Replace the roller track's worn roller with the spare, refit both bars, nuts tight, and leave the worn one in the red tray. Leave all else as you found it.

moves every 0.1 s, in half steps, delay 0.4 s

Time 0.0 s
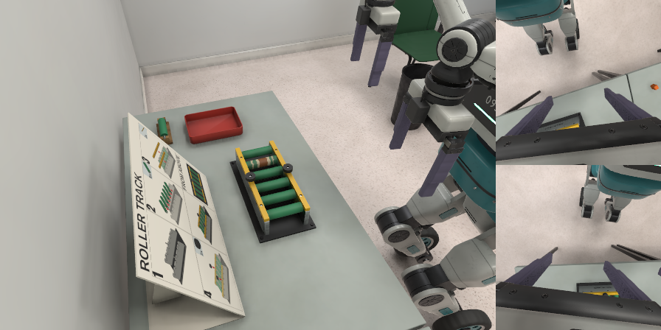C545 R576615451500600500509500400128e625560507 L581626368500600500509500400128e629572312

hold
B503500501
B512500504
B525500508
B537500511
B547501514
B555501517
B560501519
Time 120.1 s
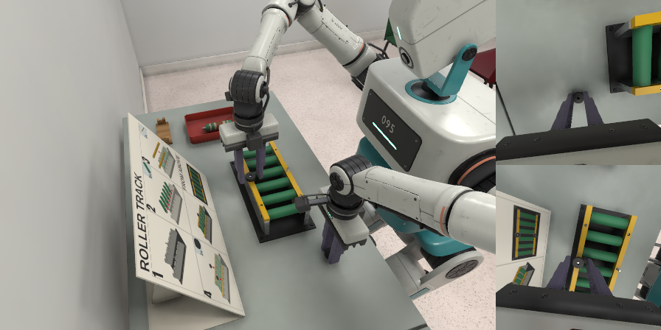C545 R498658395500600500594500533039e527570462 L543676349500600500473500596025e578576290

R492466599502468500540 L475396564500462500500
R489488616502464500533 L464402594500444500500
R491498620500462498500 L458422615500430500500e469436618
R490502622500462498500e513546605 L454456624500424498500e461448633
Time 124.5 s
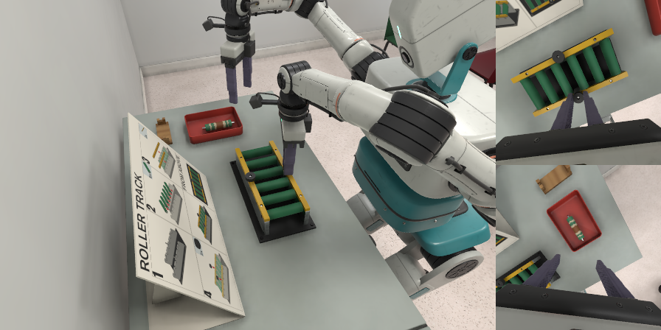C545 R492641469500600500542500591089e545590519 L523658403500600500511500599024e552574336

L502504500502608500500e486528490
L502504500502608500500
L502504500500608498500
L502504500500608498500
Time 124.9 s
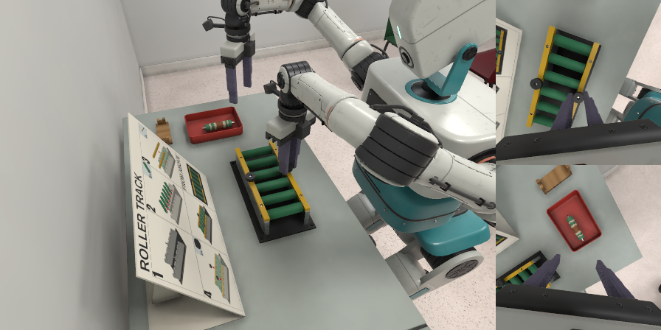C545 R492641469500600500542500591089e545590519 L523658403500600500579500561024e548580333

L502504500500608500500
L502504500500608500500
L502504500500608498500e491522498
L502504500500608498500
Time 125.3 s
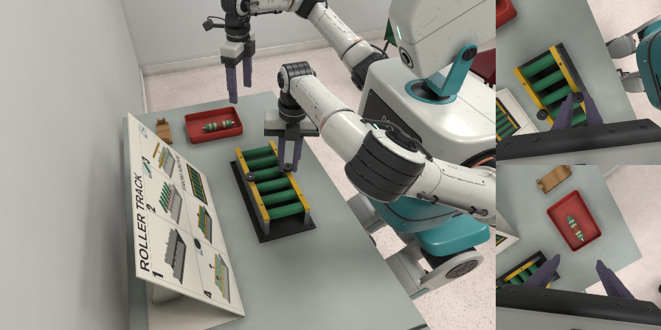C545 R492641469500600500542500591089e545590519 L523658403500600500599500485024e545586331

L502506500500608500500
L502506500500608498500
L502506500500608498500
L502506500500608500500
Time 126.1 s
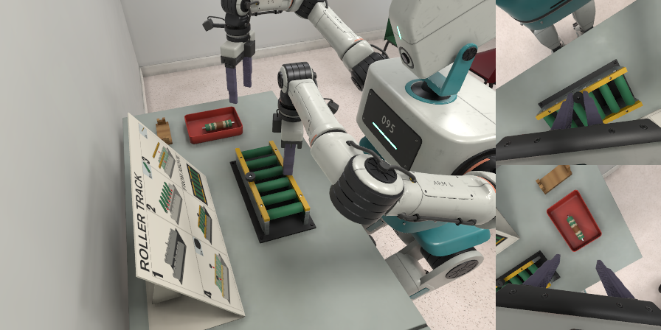C545 R492640469500600500542500591089e545590519 L523658403500600500480500402024e541597330

hold
hold
hold
L498500500500454500500
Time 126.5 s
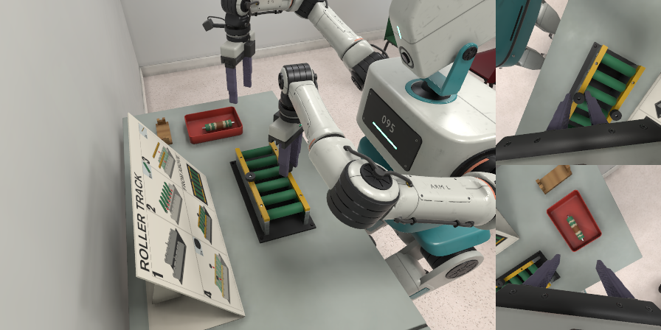C545 R492641469500600500542500591089e545590519 L523659403500600500437500422034e541599330

L498500500500408500500
L500500500500390500500
L500500500500390500500
L500500500500390500500
L500500500500390498500e509474502
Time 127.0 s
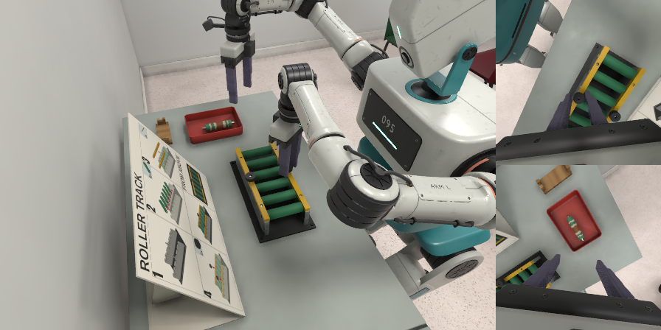C545 R492641469500600500542500591089e545590519 L523659403500600500448500415034e541599330

L500498500500390498500
L500498500500390500500
L500500500500390502500
L500500500500390500500
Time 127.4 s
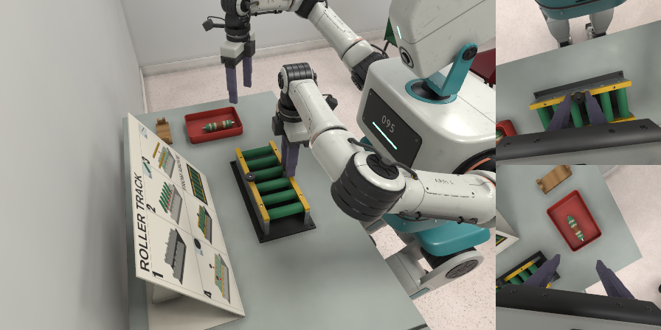C545 R492640469500600500542500591089e545590519 L523659403499600500528500404034e542595330

L500500500500390500500e515470503
L500500500500390500500
L500498500500390500500
L498498500500390500500
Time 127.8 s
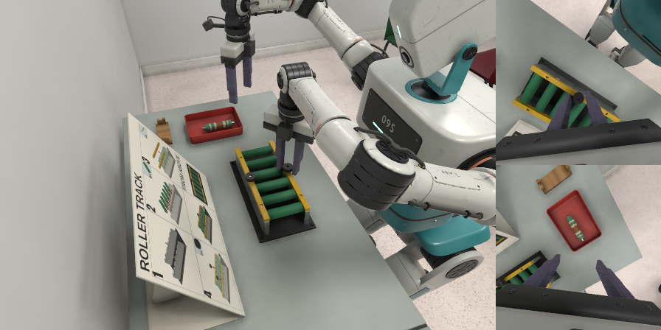C545 R492641469500600500542500591089e545590519 L523659403500600499590500456034e544589331

L500500500500390500500
L500500500500390502500e520464511
L500500500500390502500
L500498500500390500500
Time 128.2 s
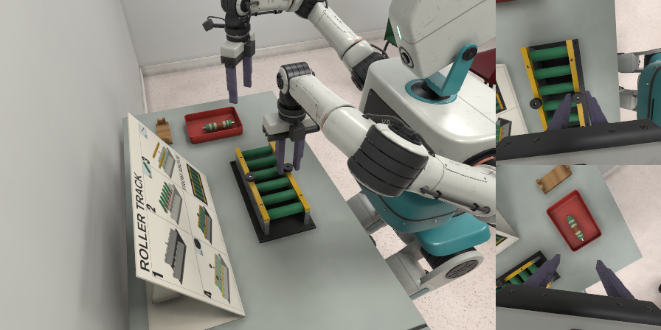C545 R492641469500600500542500591089e545590519 L523658403500600500593500537034e547583332

L500498500500390500500
L500500500500390500500
L500500502500390500500e527466524
L500500500500390500500
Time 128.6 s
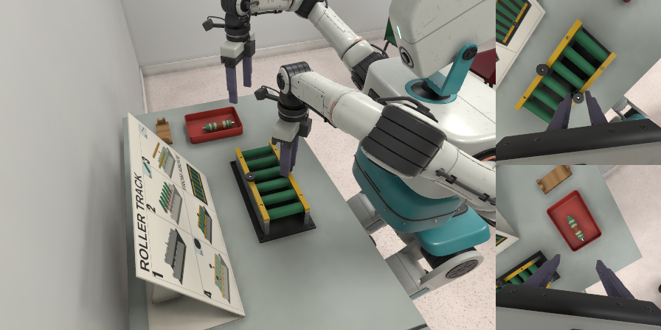C545 R492640469500600500542500591089e545590519 L523658403500600500534500594034e551576334

L500498500500390500500
L500498500500398500500
L500500500500438500500
L500500500500478500500
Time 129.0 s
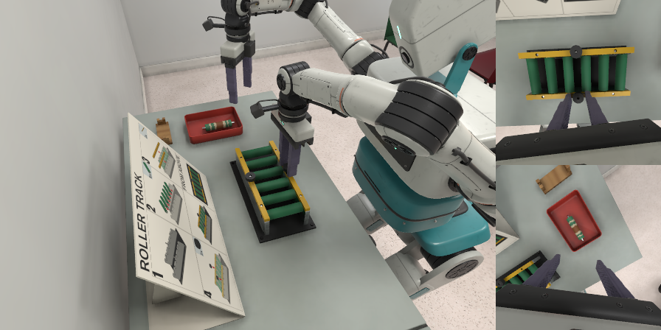C545 R492641469500600500542500591089e545590519 L523658403500600500453500588034e556569339

R500500500
L500500500500502500466
hold
hold
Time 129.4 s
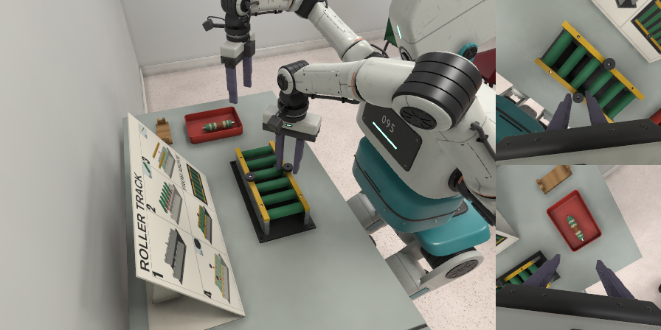C545 R492641469500600500542500591089e545590519 L523658403500600500408500538034e561564343

hold
L500500500500508500500
L500500500500546500500
L500500500500588500500
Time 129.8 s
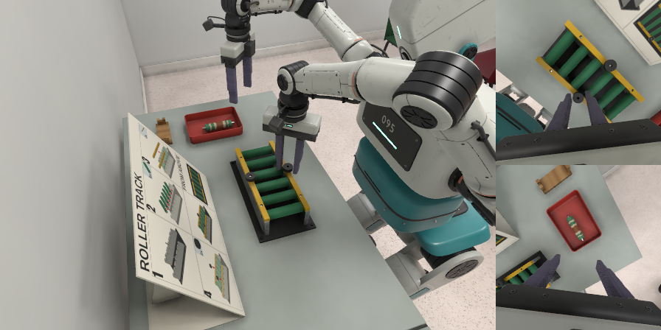C545 R492641469500600500542500591089e545590519 L523658403500600500407500537026e561564344

L500500500500606500500
L500500500500610500500
L500500500500610500500e476530480
L500500500500610500500
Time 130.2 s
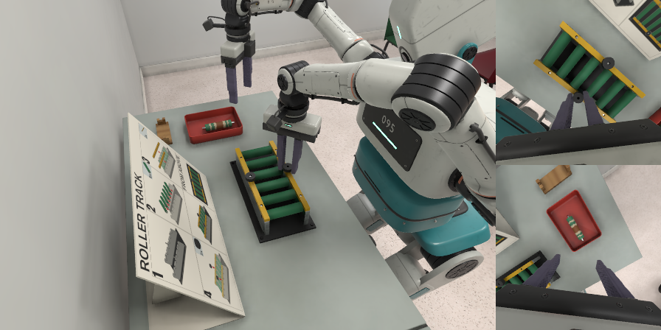C545 R492640469500600500542500591089e545590519 L523658403500600500414500551025e560565342

L500500500500610498500
L500500500500610498500
L500500500500610500500
L500500500500610500500e484528491
